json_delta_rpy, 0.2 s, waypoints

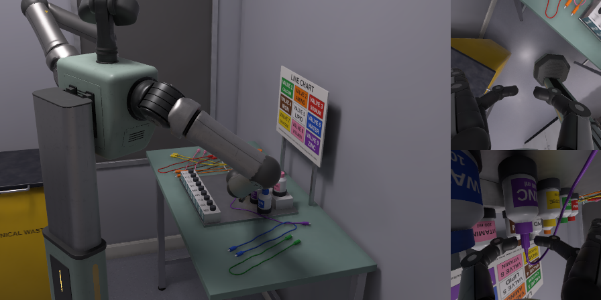R 622 -167 116, 89 27 -37, -28 96 3, 24, tips 0 -21 129, 23 102 130, 0 20 131, -23 102 130. L 355 429 316, 0 0 -100, 0 -100 0, 23, tips 0 21 129, 23 -100 131, 0 -19 131, -23 -100 131. Base. Camera -818 -1281 993, 69 62 -39, 68 -73 3

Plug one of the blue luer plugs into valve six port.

{"right": {"position": {"x": -4.4, "y": -0.7, "z": 5.6}, "rotation": {"roll": -0.7, "pitch": 3.8, "yaw": -0.5}, "thumb": {"thumb_x": 0.0, "thumb_y": 0.5, "thumb_z": 0.3}, "index": {"index_x": 0.0, "index_y": 0.2, "index_z": 0.5}, "middle": {"middle_x": 0.0, "middle_y": -0.3, "middle_z": -0.1}, "ring": {"ring_x": 0.0, "ring_y": 0.2, "ring_z": 0.6}}, "left": {"position": {"x": 0.0, "y": 0.3, "z": -0.1}, "rotation": {"roll": 0.0, "pitch": -0.1, "yaw": 0.0}, "thumb": {"thumb_x": 0.0, "thumb_y": 0.3, "thumb_z": -0.2}, "index": {"index_x": 0.0, "index_y": -3.0, "index_z": -2.9}, "middle": {"middle_x": 0.0, "middle_y": -0.2, "middle_z": -0.5}, "ring": {"ring_x": 0.0, "ring_y": -3.0, "ring_z": -2.9}}, "base": {"forward": 0.1, "left": 0.0, "turn_left": 0.0}}
